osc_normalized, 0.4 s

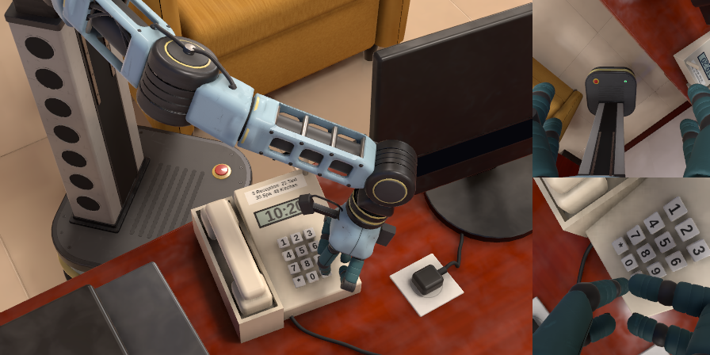R 517 -452 81, -31 -18 -93, -12 98 -15, 0, tips 1 1 132, 19 13 106, -19 12 106, -19 -12 106. L 468 -85 404, 0 0 -100, 0 -100 0, 112, tips 19 66 131, 19 -66 131, -19 -66 131, -19 66 131. Camera 630 -1132 1224, -17 57 -80, 97 26 -2

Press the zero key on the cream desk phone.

[0.001, 0.006, 0.004, 0.000, 0.000, 0.000, 1.00, 0.000, 0.000, 0.000, 0.000, 0.000, 0.000, 0.000, 0.000, 0.000, 0.000, 0.000, 0.000, 0.000, 0.000, 0.000, 0.000, 0.000, 0.000, -1.00, 0.000, 0.000, 0.000, 0.000, 0.000, 0.000, 0.000, 0.000, 0.000, 0.000, 0.000, 0.000]
